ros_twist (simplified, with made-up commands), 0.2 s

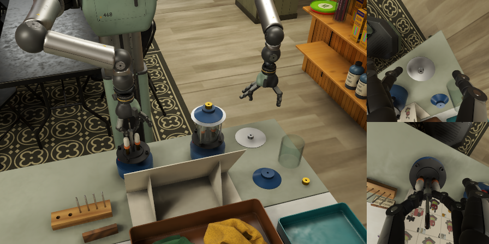R 474 -54 213, 0 0 -100, -46 89 0, 12, tips 0 -16 145, 23 78 145, 0 14 146, -23 79 144. L 378 560 159, 1 0 -100, 62 78 1, 106, tips 0 63 145, 23 -102 129, 0 -61 147, -23 -101 131. Base. Camera 1596 -135 1146, -75 20 -63, 27 96 -2

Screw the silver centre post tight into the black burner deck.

right_twist: {linear: {x: 0.002, y: 0.001, z: 0.001}, angular: {x: 0.04, y: 0.00, z: -2.22}}
right_gripper: {position: 0.000}
right_thumb: {thumb_x: 0.000, thumb_y: 0.000, thumb_z: 0.000}
right_index: {index_x: 0.000, index_y: 0.000, index_z: 0.000}
right_middle: {middle_x: 0.000, middle_y: 0.000, middle_z: 0.000}
right_ring: {ring_x: 0.000, ring_y: 0.000, ring_z: 0.000}
left_twist: {linear: {x: 0.000, y: 0.000, z: 0.000}, angular: {x: 0.00, y: 0.00, z: 0.00}}
left_gripper: {position: 0.106}
left_thumb: {thumb_x: 0.000, thumb_y: 0.000, thumb_z: 0.000}
left_index: {index_x: 0.000, index_y: 0.000, index_z: 0.000}
left_middle: {middle_x: 0.000, middle_y: 0.000, middle_z: 0.000}
left_ring: {ring_x: 0.000, ring_y: 0.000, ring_z: 0.000}
cmd_vel: {linear: {x: 0.000, y: 0.000}, angular: {z: 0.00}}
